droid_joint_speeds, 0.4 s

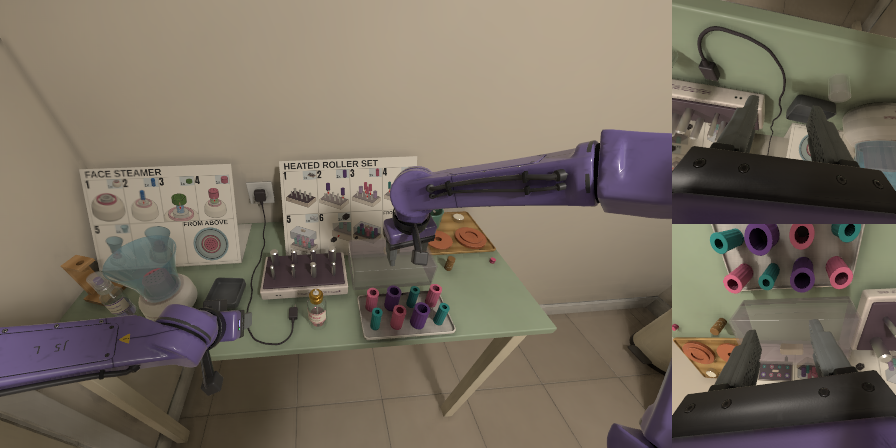R joints 151 30 24 108 -39 -69 62, 517 -260 170, 16 -16 -97, 3 99 -15, 56. L joints 122 48 49 133 -107 -66 107, 479 143 90, 58 -9 -81, 13 99 -1, 56. Torso joints 711. Base. Camera 134 -18 617, 75 -15 -64, -20 -98 0

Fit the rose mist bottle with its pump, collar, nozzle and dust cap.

[-0.06, 0.72, -0.12, -0.04, -0.82, -0.12, -1.86, 0.58, 0.06, 0.24, -0.11, -0.25, 0.46, 0.02, -0.63, 0.40, 0.000, 0.000, 0.000, 0.000]
